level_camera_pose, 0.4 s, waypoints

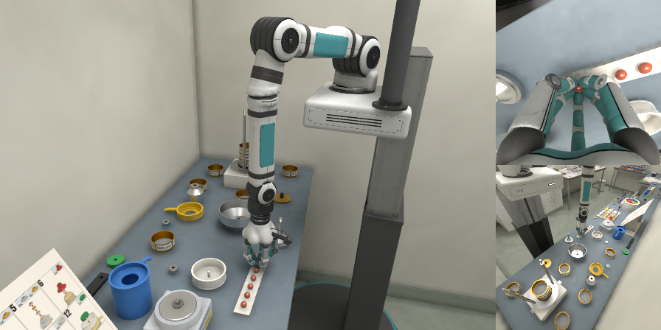R 43 720 878, 0 100 0, -100 0 -2, 13, tips 0 -15 146, 15 -5 147, 9 12 147, -8 11 147, -13 -4 147. Base. Camera 749, 0 41 91, 100 -1 0
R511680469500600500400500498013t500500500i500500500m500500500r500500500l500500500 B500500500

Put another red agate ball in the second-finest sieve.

R512661475500600500400500499000t500504499i494502497m496495497r504495497l506502497
